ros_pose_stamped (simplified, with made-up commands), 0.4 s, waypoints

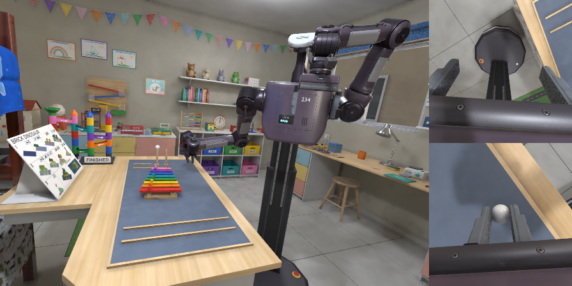R -134 -579 67, -50 -2 -87, -5 100 0, 24. L 375 26 472, 0 0 -100, 0 -100 0, 110. Base. Camera 1135 -108 484, -95 -24 -20, -26 96 10
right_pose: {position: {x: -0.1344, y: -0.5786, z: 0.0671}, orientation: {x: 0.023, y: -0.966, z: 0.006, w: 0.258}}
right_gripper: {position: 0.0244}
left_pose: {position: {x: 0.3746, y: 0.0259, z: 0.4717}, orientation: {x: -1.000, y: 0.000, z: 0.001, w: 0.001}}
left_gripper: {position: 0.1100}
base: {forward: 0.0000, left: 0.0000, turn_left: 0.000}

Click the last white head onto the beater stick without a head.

right_pose: {position: {x: -0.1086, y: -0.6062, z: 0.1540}, orientation: {x: 0.153, y: -0.954, z: 0.041, w: 0.256}}
right_gripper: {position: 0.0002}
left_pose: {position: {x: 0.3745, y: 0.0255, z: 0.4718}, orientation: {x: -1.000, y: 0.000, z: 0.001, w: 0.000}}
base: {forward: -0.0002, left: 0.0000, turn_left: 0.000}
